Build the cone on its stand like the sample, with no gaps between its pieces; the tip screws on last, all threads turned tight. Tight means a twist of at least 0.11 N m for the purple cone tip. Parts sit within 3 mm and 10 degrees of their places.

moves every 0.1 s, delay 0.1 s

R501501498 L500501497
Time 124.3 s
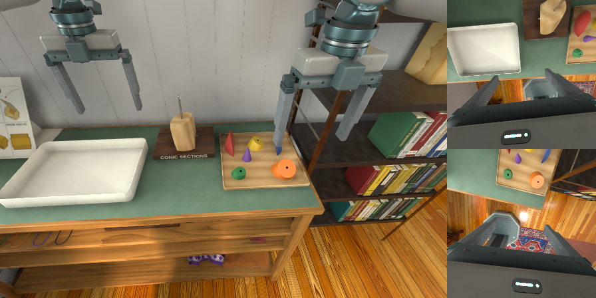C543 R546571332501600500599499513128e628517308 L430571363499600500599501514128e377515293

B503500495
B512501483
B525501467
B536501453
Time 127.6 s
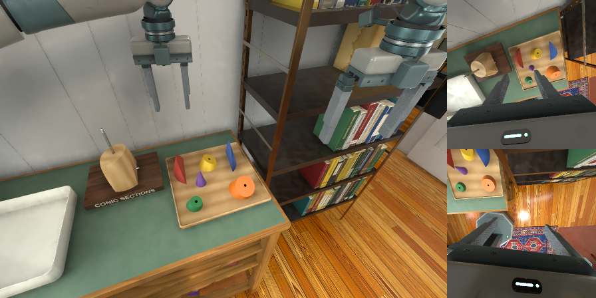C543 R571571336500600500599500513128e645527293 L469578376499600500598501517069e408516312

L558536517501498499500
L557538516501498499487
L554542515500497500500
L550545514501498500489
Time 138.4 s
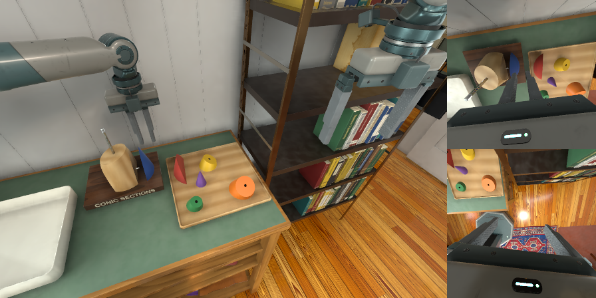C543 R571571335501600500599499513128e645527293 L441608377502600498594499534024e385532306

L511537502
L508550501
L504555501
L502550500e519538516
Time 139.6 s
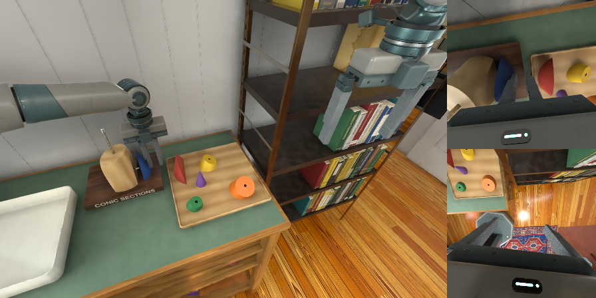C543 R571571335501600500599499513128e645527293 L441635376502600499594499534024e386546309

L486502494
L490501495
L493501496
hold
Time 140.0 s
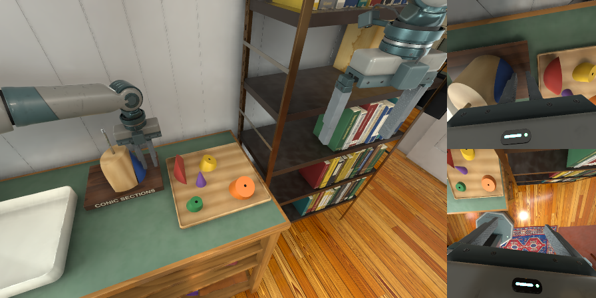C543 R571571335501600500599499513128e645527293 L437636375502600499594499534024e383546307

hold
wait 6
L501495499
L506489500500500501504
L515476502501501501500
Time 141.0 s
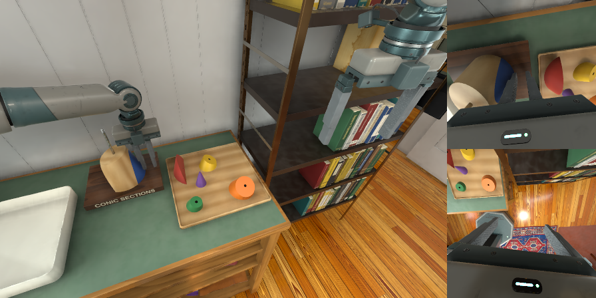C543 R571571335501600500599499513128e645527293 L436635375502600498594498534024e382546306

L525467503501503501508
L535461503501505501500e539487521
L543462502501506501505
L547471499501507502500
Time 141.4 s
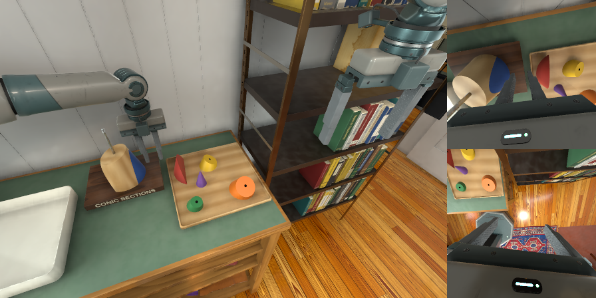C543 R571571335501600500599499513128e645527293 L443626376501600499595499531033e387541309

L547483496501506501500
L535497495500505501500
L521506496
L508509497500501500500
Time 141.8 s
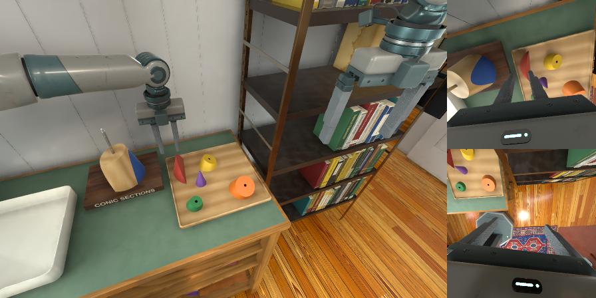C543 R571571335501600500599499513128e644527293 L458618376499600500597500524038e397536313

hold
L500503498
hold
hold
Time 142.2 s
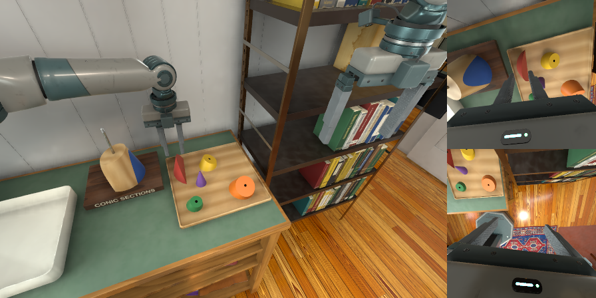C543 R571571335501600500599499513128e645527293 L461620376499600500597501524038e398537314

L500508498500500500496
L500516498
L500528498500500499495e514525510
L500534498
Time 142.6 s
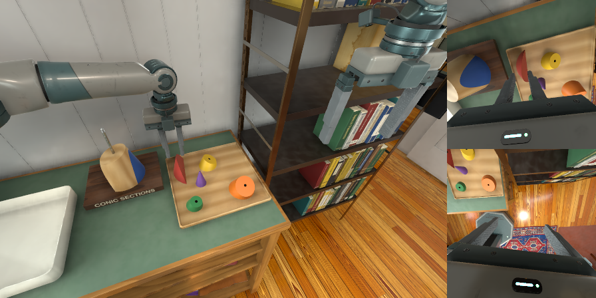C543 R571571335501600500599499513128e645527293 L461623376499600500597501524032e398538314

L500532498
L500525498
L500514498
hold
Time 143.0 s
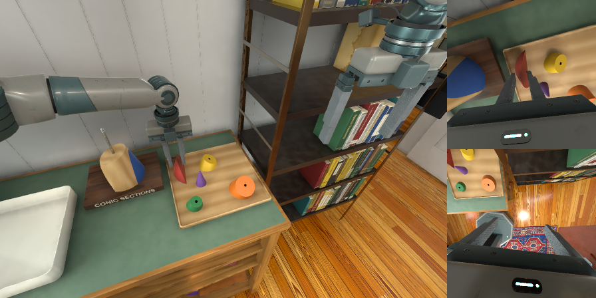C543 R571571335501600500599499513128e645527293 L461633375500600500597500524032e399543315

hold
L499500498500500500495
hold
L499500498500500500495
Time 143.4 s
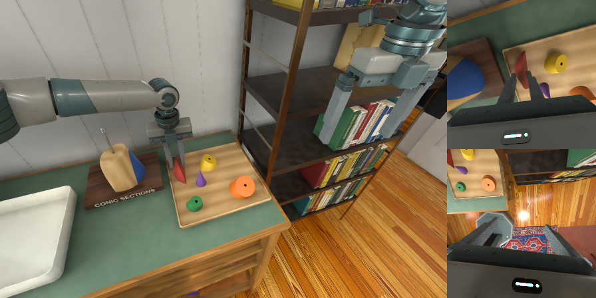C543 R571571335501600500599499513128e645527293 L461634375500600500597500523027e399544315

hold
L500500498501500500495
hold
L500501499500500500495
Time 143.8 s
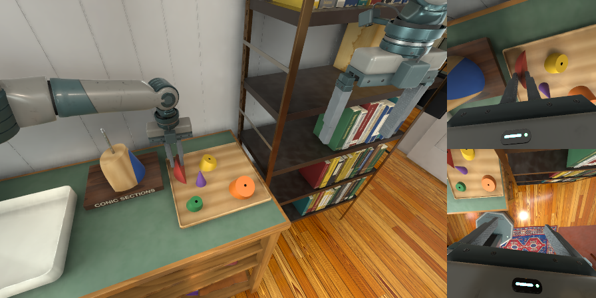C543 R571571335501600500599499513128e645527293 L461634375500600500597500524020e399544315

hold
hold
hold
L499496498
L499492498
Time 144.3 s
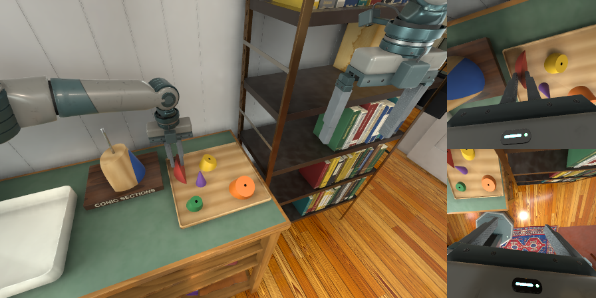C543 R571571335501600500599499513128e645527294 L461634376500600500597500523020e399544315

L499485498
L498480498
L495468497
L490456496
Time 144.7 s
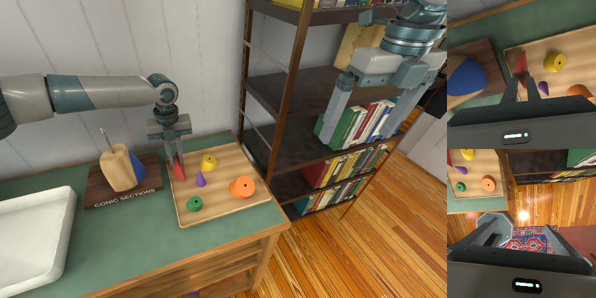C543 R571571335501600500599499513128e645527293 L461630375500600500597500524020e398542315

L485444495500499500500e500479496
L478439493500498500500e497476494
L472437492e493477491
L467438490500498500500e491479490
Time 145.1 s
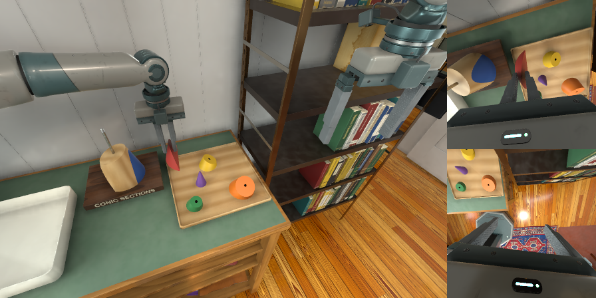C543 R571571335501600500599499513128e645527293 L456614374500600500597500524020e394533311

L463440489
L460442488500498500500
L456446487
L453449487500498501500
